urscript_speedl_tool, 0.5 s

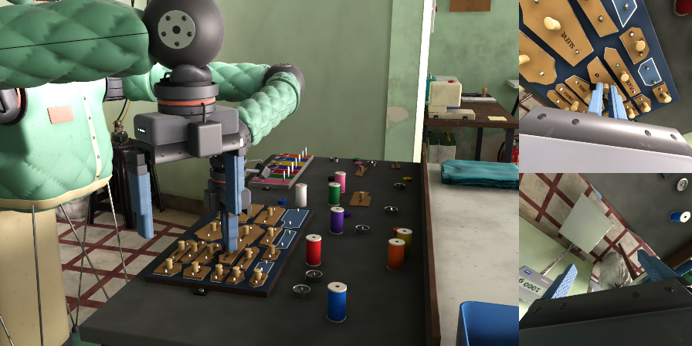R -81 208 577, 0 100 0, 78 0 63, 110. L -63 408 959, -1 100 0, 44 0 -90, 11. Camera 1250, 0 27 96, 100 1 0

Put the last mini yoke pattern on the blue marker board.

speedl(in_tool([0.000, 0.000, 0.000, 0.00, 0.00, 0.00]), a=5) # right
rq_move(1) # right
speedl(in_tool([0.000, 0.000, 0.011, -0.01, 0.01, 0.00]), a=5) # left
rq_move(194) # left
